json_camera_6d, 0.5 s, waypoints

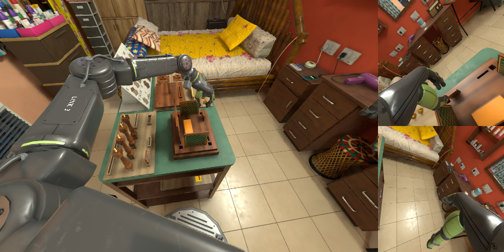R 424 3 302, 0 64 77, 55 -64 54, 96, tips 15 -12 123, 21 106 124, 4 106 125, -13 107 122, -28 104 102. L 72 -109 657, -2 63 78, -100 3 -5, 22, tips 15 -28 125, 23 -65 126, 6 -65 125, -10 -40 67, -21 -39 60. Base. Head 18 50. Camera 1352, 0 -64 -77
{"right": {"position": [0.424, 0.003, 0.302], "rotation": [-0.835, -0.423, 0.351, 0.550, -0.639, 0.538], "gripper": 0.096, "thumb": [0.015, -0.012, 0.123], "index": [0.021, 0.106, 0.124], "middle": [0.004, 0.106, 0.125], "ring": [-0.013, 0.107, 0.122], "little": [-0.028, 0.104, 0.102]}, "left": {"position": [0.072, -0.109, 0.657], "rotation": [0.051, 0.778, -0.626, -0.998, 0.028, -0.047], "gripper": 0.022, "thumb": [0.015, -0.028, 0.125], "index": [0.023, -0.065, 0.126], "middle": [0.006, -0.065, 0.125], "ring": [-0.010, -0.040, 0.067], "little": [-0.021, -0.039, 0.060]}, "base": [0.000, 0.000, 0.000], "head": [0.314, 0.874]}

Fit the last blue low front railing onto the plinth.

{"right": {"position": [0.424, 0.003, 0.302], "rotation": [-0.835, -0.423, 0.351, 0.550, -0.639, 0.538], "gripper": 0.096, "thumb": [0.015, -0.012, 0.123], "index": [0.021, 0.106, 0.124], "middle": [0.004, 0.106, 0.125], "ring": [-0.013, 0.107, 0.122], "little": [-0.028, 0.104, 0.102]}, "left": {"position": [0.020, -0.118, 0.577], "rotation": [0.070, 0.775, -0.628, -0.996, 0.020, -0.087], "gripper": 0.022, "thumb": [0.015, -0.028, 0.124], "index": [0.023, -0.066, 0.126], "middle": [0.006, -0.065, 0.125], "ring": [-0.011, -0.040, 0.066], "little": [-0.021, -0.039, 0.060]}, "base": [0.000, 0.000, 0.000], "head": [0.314, 0.873]}
